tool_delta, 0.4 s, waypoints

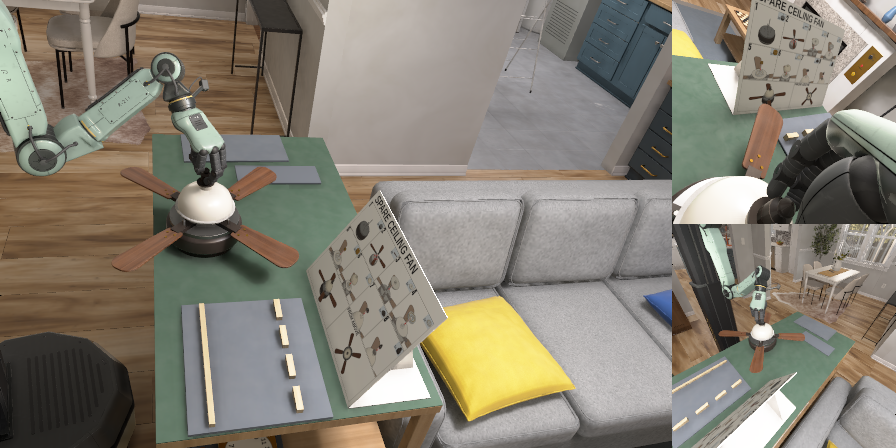R -195 803 1199, 0 100 0, 76 0 -66, 21, tips 19 34 148, 31 75 150, 9 74 150, -13 52 67. Base. Camera 1014, 10 60 79, 99 -16 0

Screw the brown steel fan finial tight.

R500500500500500449514t500493500i500508500m500510500r500499505 B500500500
